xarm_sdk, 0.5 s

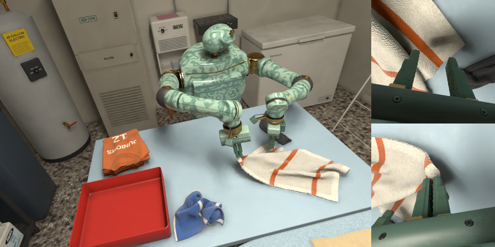R 664 -69 908, 10 15 -98, -28 -94 -17, 3. L 596 114 855, 1 1 -100, -87 50 0, 40. Base. Camera 1290 -337 1584, -80 9 -60, 21 97 -12
right.set_servo_cartesian([664.4, -69.4, 907.7, -170.0, -2.8, -17.0])
right.set_gripper_position(24)
left.set_servo_cartesian([596.2, 114.4, 855.1, -179.8, 0.7, -120.0])
left.set_gripper_position(312)
base.move(0.0, 0.0, 0.0)

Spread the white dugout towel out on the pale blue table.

right.set_servo_cartesian([664.4, -69.4, 907.8, -170.1, -2.8, -17.1])
right.set_gripper_position(8)
left.set_servo_cartesian([584.1, 111.7, 849.8, -179.8, 0.3, -115.5])
base.move(-0.1, -0.2, 0.0)
